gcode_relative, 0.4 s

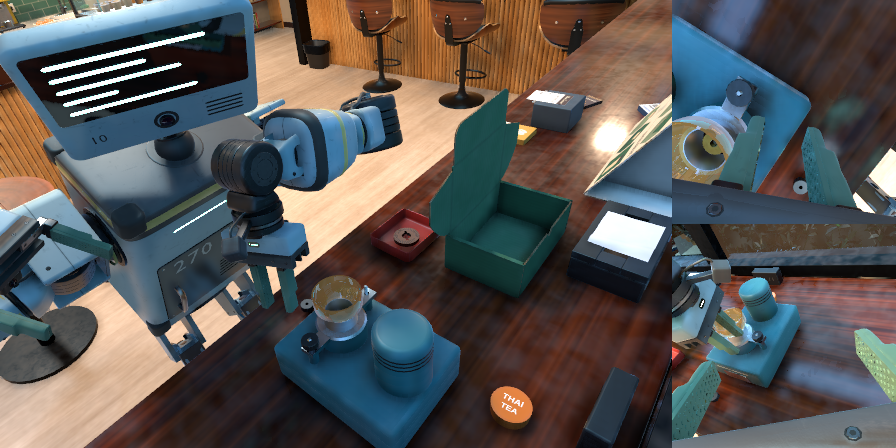R 344 -283 322, 77 49 -42, 51 -86 -7, 110. L 438 -80 178, 17 -14 -98, -94 -31 -11, 32. Base. Camera 846 -325 650, -58 55 -60, 74 66 -12

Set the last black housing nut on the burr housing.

T2 G91 G1 X-64.1 Y43.5 Z-37.1 A-1.9 B0.2 C6.1 S31.9
